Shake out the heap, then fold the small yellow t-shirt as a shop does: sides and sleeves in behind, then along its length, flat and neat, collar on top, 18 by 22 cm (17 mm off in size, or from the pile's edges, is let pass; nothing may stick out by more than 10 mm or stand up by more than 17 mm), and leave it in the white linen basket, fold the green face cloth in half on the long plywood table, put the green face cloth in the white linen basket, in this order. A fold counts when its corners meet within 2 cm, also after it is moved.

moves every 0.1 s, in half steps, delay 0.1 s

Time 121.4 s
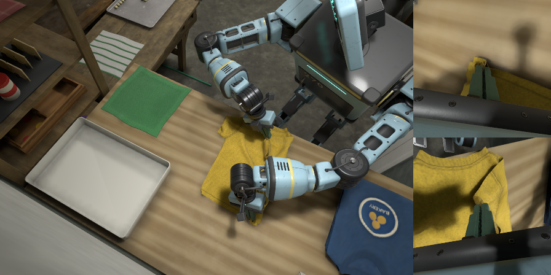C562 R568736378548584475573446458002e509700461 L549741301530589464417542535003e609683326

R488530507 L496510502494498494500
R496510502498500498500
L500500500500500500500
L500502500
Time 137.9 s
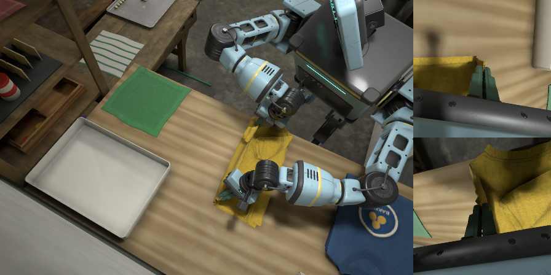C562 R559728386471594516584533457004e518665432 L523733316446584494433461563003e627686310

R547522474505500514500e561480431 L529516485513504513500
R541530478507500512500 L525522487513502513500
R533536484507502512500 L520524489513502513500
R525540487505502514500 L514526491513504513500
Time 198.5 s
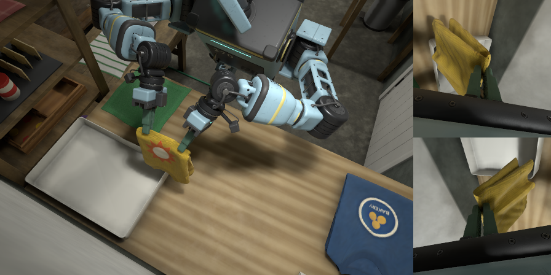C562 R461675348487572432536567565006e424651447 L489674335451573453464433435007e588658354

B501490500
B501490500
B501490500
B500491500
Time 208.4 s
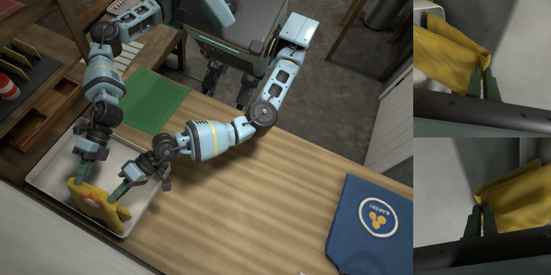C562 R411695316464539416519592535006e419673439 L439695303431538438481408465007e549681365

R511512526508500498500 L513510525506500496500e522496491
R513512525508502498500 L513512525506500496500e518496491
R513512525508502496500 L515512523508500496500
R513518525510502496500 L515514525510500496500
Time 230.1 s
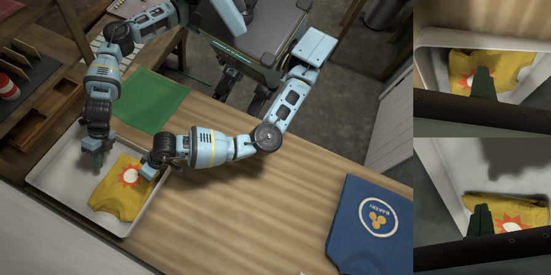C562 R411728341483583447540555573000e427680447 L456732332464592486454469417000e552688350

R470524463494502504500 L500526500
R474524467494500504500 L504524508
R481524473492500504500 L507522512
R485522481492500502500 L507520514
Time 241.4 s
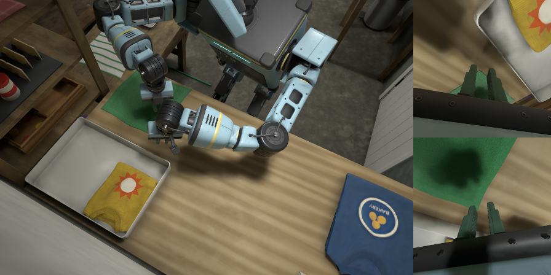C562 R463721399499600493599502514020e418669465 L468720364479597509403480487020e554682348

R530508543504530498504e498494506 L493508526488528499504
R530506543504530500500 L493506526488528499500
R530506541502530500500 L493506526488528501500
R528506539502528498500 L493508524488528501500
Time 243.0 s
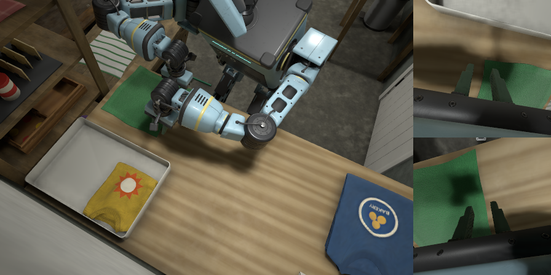C562 R479725421500600500588500452031e417668467 L464724378481598495414486549031e546680354

R502500498e502494498 L502500498
R504500494500498500500e504492494 L504500494500498500500 B500499498
R506500490 L508500490 B499498495
R507500488500496500500 L511500485500496500500 B498497493
R511500483500496500500 L517498481e517492487 B498497491
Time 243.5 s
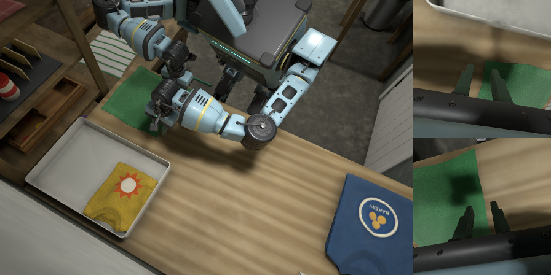C562 R479725421500600500588500452031e418667467 L464724378481598495414486549031e546680353

R513500477500496500500 L521498475500496500500 B497496489
R515500473500494500500 L525500469500494500500 B497495486
R517500471500492500500 L527502469500492498500 B496494484
R519500469500492500500 L529500467500492500500 B496494483
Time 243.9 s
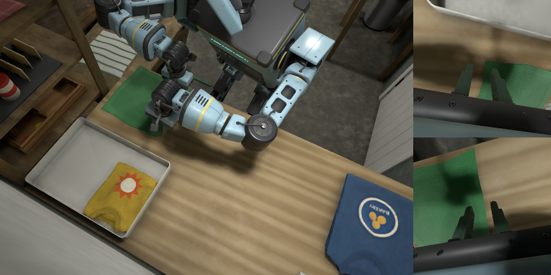C562 R479725421500600500588500452031e419667468 L465724378481598495414486549031e546680352

R520500465500492500500 L532500461500492500500 B496493482
R524500461500492500500 L536500456500492500500 B496492480
R524502461500492500500 L538500456500492500500 B495492478
R524500459498492500500 L540500456500492500500 B495492477
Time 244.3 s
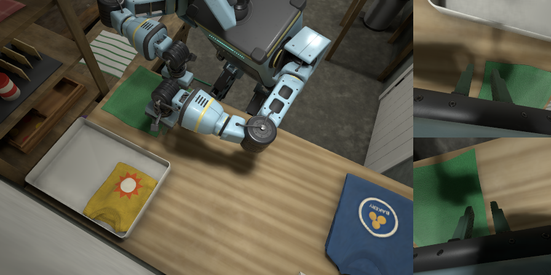C562 R479725420500600501588501453031e421667471 L465724377481598495414486548031e545680351

R526500457498490500500e524494459 L542500452500490500500 B494492477
R528500457500490500500 L542500450500490498500 B494491477
R526500457500490500500 L542500450500490498500e547494478 B495491476
R526500457500490500500 L540500452500490500500e549494478 B495491476
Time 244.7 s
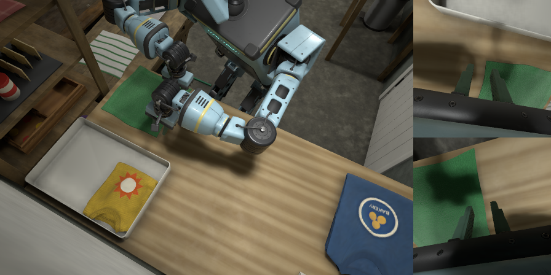C562 R479725421500600500588501453031e425667475 L465724378481598495414486548031e545681351

R526500455500490500500 L540502452500490500500 B495492476
R528500457500490500500 L542500452500490500500 B494492477
R526500459498492500500 L540498452500492500500 B495492478
R524500461498492500500 L538500456500492500500 B495492479
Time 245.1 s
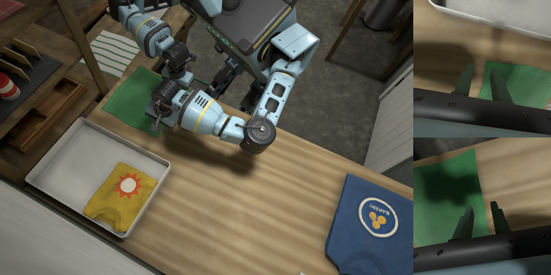C562 R479725421500600501588501453031e429667478 L465724378481598495413486548031e545681350

R522500463500492500500 L534502458500492500500 B495492480
R520500465500492500500 L532502461500492500500 B496493481
R521500467500492500500 L530500465498492500500 B496494483
R517500469500494500500 L527500467500494500500 B496495485
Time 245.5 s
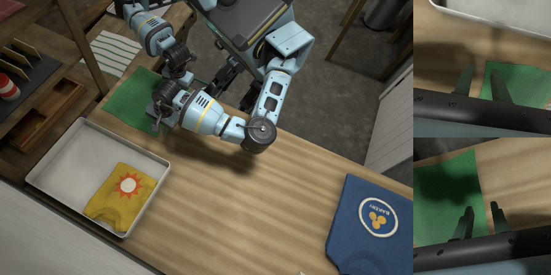C562 R479725421500600500588501453031e433668482 L465724378481598495414486548031e546681351

R515500475498496500500e517498479 L523500473500494500500 B497495486
R513500479498496500500e513494483 L519498477e524492493 B498496488
R509500484500496500500 L515500481500496498500 B498496491
R507500488500496500500 L511500485 B498497493
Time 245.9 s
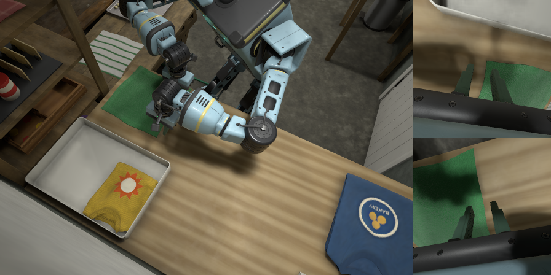C562 R479725421500600500588500453031e437668484 L465724378481598494414486548031e546681352

R506500492 L510502492500498500500 B499498495
L504500496
hold
L500500498
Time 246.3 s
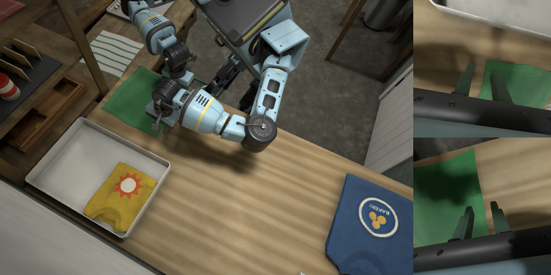C562 R479725421500600500588500453031e438668486 L465724378481598494414486548031e546681352

hold
hold
hold
R507508516 L494510506496500498500
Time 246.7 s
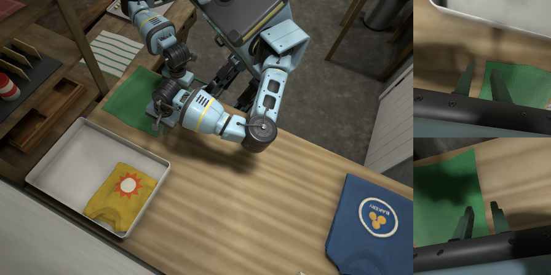C562 R479725421500600500588500453031e438668485 L465724378481598495414486548031e546681352

R514518533 L490518510494500498500
R516524545500502500500 L489522515492500498500
R518526549 L489520515492498498500
R520526547 L489520515492498496500
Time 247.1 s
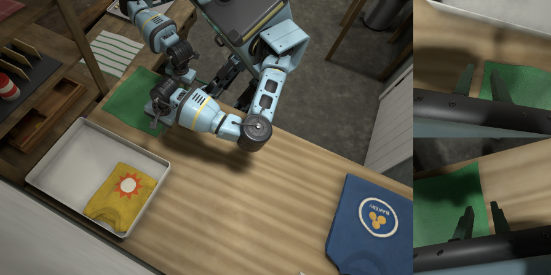C562 R482729428499600500588500452031e436669488 L463728380482598490413489549031e543682353

R518524543 L487522515492500496500
R514522535 L487522515492500498500
R511520530500502498500 L489522513490498498500
R513520525 L489522513490500498500
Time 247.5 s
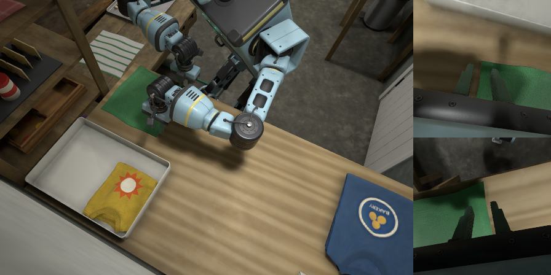C562 R486734436499600500588500452031e433672491 L461732383484597484413494548031e537683355

R511518522 L489520513492500496500
R509516518 L489520515492500496500
R507512516 L491520514492498498500
R502506510 L494512508
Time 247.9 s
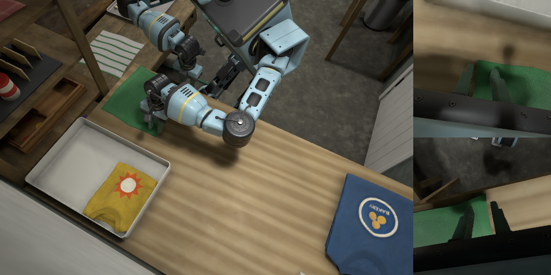C562 R488738441500600499588500452031e432674493 L458737386487596477412499548031e532685358

L498504502
hold
hold
R500512496e506500494 L502510498
R500524492 L504520496
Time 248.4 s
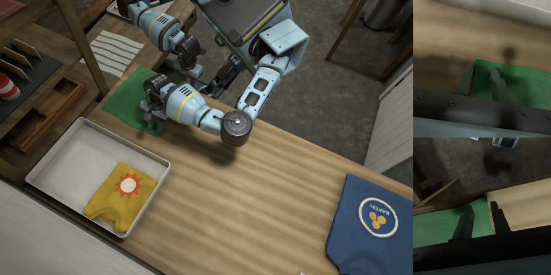C562 R488738442500600500587500452031e431674493 L458738386487596476412500548031e530685359

R498530492 L506526494
R498528494 L506526494
R498520496 L502518498
R500512498 L500512500
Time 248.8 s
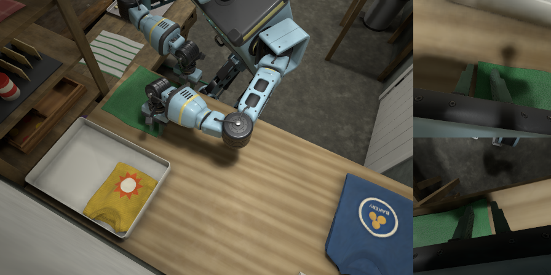C562 R488744440500600500588500452031e432677492 L459743385487596476412500548031e531687359

R500510500 L500508500
R500508500 L500508500
R500508500 L500508500
R500508500
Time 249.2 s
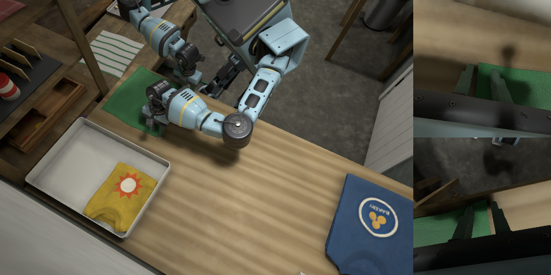C562 R488746440500600499588500452031e432678492 L459745385486596476412500548031e532688359

R500508500 L500506500
hold
hold
R498508500502500498494 L498506500500500498494
R496508502502500498488 L496506502500500498489
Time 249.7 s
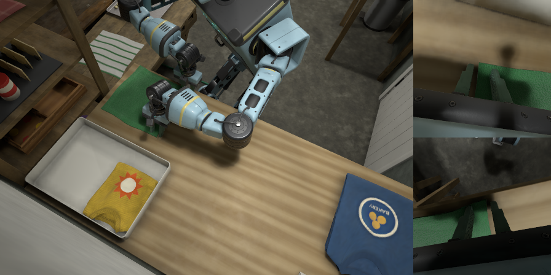C562 R488746440499600500588501452031e432678492 L459745385486596476412499548031e532689359

R494508502 L496506502
R496508502500498498494 L496506502500500498494
R494508502 L494506502
R494508504500500498493 L494506502500502500494
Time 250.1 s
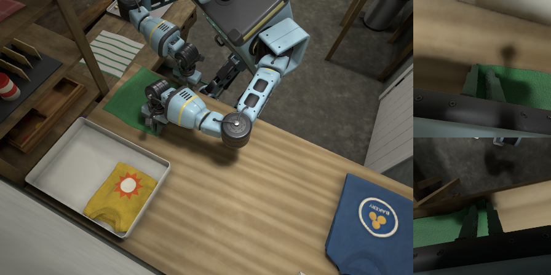C562 R487746440500600500588500452016e432678492 L458745386487596476412500548016e531689359

R492508504 L494508502
R492508504500500500494 L494508502500500500496
R492508504 L492506502
R494510504502500500495 L492508502
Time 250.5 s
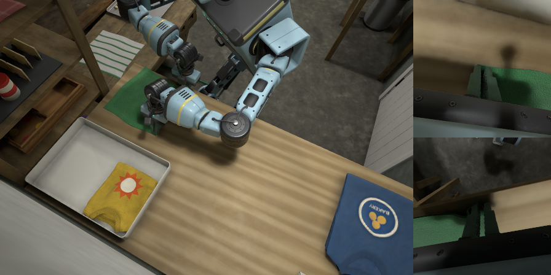C562 R486746441500600499588500452009e431678493 L457745386486596476412500548007e530689360

R494510504502500500495
R498510504
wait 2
R498510504502500500490
hold
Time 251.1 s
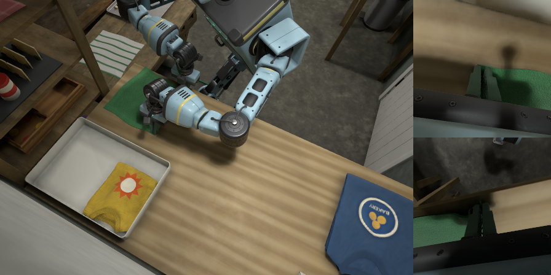C562 R486746441500600499588500452004e431678494 L456745387486596476412500548007e529689360

hold
hold
hold
hold
hold
hold
hold
hold
hold
hold
hold
hold
hold
hold
hold
hold
hold
hold
hold
hold
hold
hold
hold
hold
hold
hold
hold
hold
hold
hold
hold
hold
hold
hold
hold
hold
hold
hold
hold
hold
hold
hold
hold
hold
L498506498
hold
R498508504
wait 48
R500500502502500498500 L500498496500500498500
R502492500 L502490494
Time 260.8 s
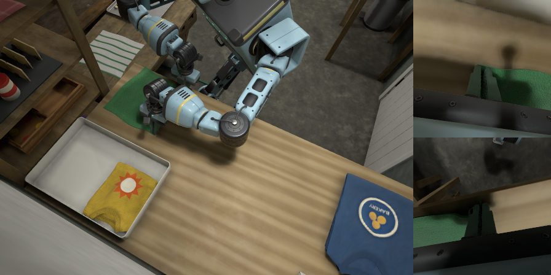C562 R486746441500600499588500452004e431678494 L456745387487596476412500548006e529689360

R504484496500500496500 L502484494498498498490
R504480496 L504480494498498498500
R504478496500500498500 L504478494498498496500
R504480496500500498500 L504480492
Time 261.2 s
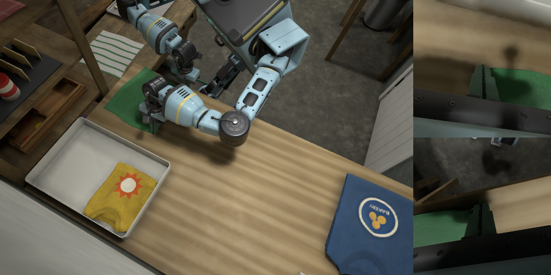C562 R486742440502600499588498452004e431677494 L457741386489596475412502547003e529687360

R504488496 L502488496
R502496498500500498500
hold
hold
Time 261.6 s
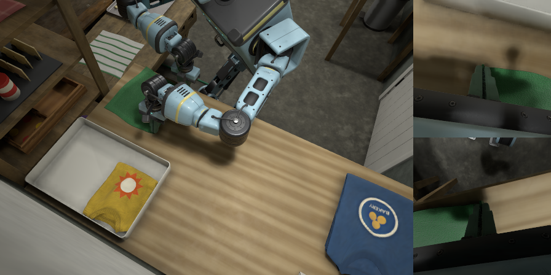C562 R487740439503600498588497452004e431676494 L457739385490596475412503547003e529686360

hold
R506492496 L506492492498500500500
R514482489e509482486 L513482487
R519474485 L519474483e519480487
R521472483 L521472481
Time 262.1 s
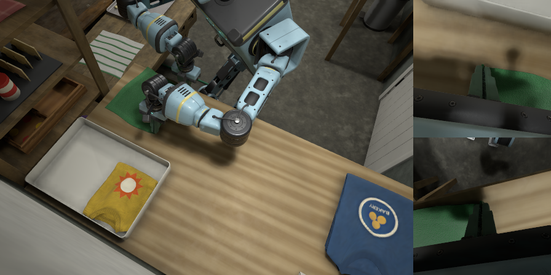C562 R488738438503600498588496452004e432675493 L459737384490596474412503547003e530685359

R521470483 L521468481
R523470483 L521470481498500500500
R523470481 L521470479
R523472483 L521470481498500502500
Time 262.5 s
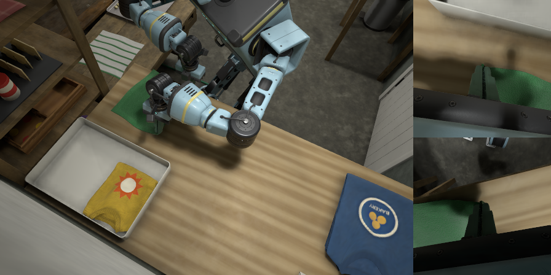C562 R492732434503600498588496452004e435671488 L463731380490596473412503547003e535681356

R523472483 L523472481
R525472483 L525472481498500500500
R527472481 L527470479
R527472483 L527470479
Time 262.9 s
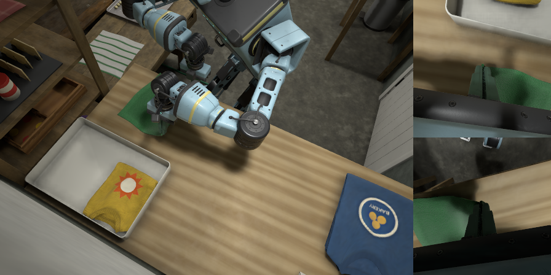C562 R498725430503600498588496452004e439668484 L468725376489596473412503547003e541678354

R527474483498500498500 L525472481498498498500
R523476485 L523476483
R518480489 L515480487498500500500
R512484493 L512484491498500500500
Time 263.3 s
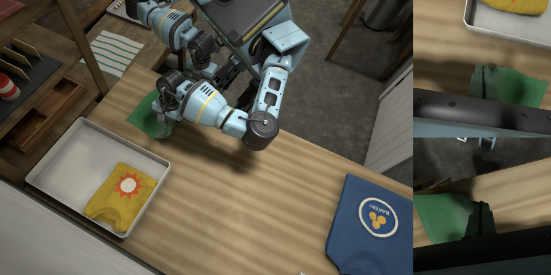C562 R503719427504600498588495452004e444665480 L474719372490595472412504547003e547676352

R506490496500500498500 L506490496496500498500
R500494500498500496500 L500494498496498496500
R492496504496500492500 L492496504496498494500
R486496509496500492500 L484496509496498494500e472484509
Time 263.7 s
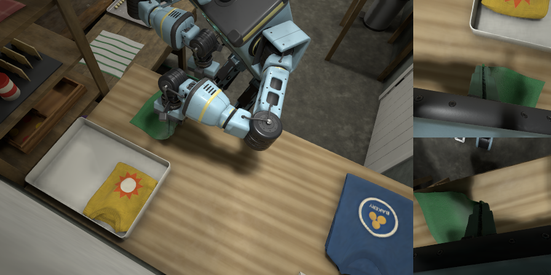C562 R505717425505600497587494452004e445664479 L476716371491595470412506546003e548675352

R477496515498500490500 L475496513496498494500e459476516
R467496520496500490500 L465496518496496494500e451470520
R459496524496500492500 L457496522494496494500e443474525
R455496526496500492500 L453496526494498494500e439476531
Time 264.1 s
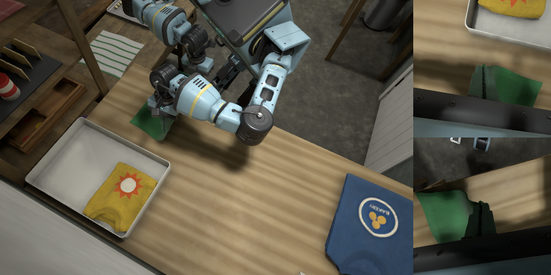C562 R500716428512599493587487452004e438667485 L471715374496594467411512544003e539670355

R457498524498498490500 L455498524494498494500e447474530
R459498522498500490500 L457498522496498494500e447480532
R461502522496500492500 L461504522496498494500e453490530
R463504522496500492500 L463506520494498494500e453484534
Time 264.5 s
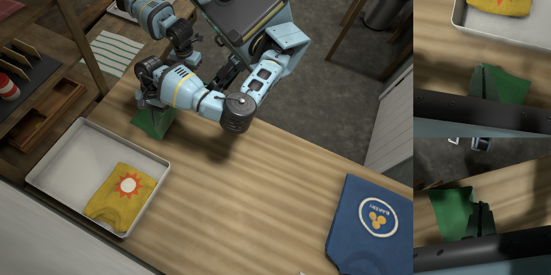C562 R490715433518598490586480453004e430670496 L461715379501593463411518542003e527665362

R463510522496500490500 L461510520494498494500e452484538
R463514522496500490500 L461514522496498494500e454492538
R463516520496500492500 L463518520496498494500
R465518518496500492500 L465518518494496494500
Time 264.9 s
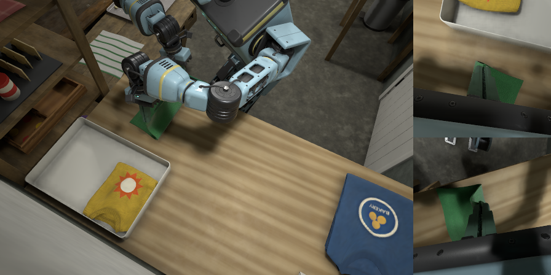C562 R482717438524596487584473454004e424675507 L453717384506592460411523540003e517663370

R469520517496500492500 L467520518494496494500
R469520517496500490500 L469522517496498496500
R471522515498500492500e490518541 L471524515496498496500
R475524515498500494500 L473524513496498496500
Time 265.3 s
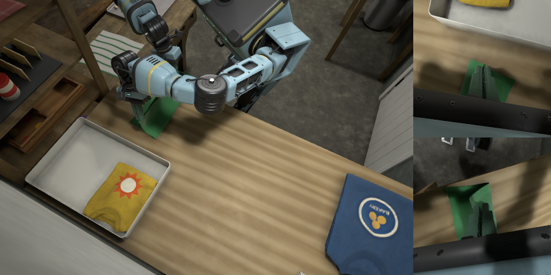C562 R474722442529594483583466455004e421681517 L445721387511590457411528537002e508665378

R477526513498500494500 L475526513496500496500
R479526513498500494500 L477526513496500498500
R480522511498500494500 L480524511496498498500
R484520509496500494500 L484520509496498498500
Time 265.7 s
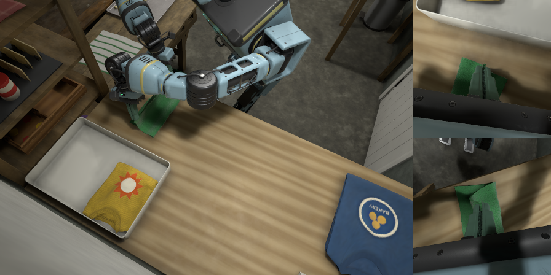C562 R469727445533593482581462455004e419685525 L440726390514588455412532535002e502669385

R490512504 L492512504
R498504502
hold
hold
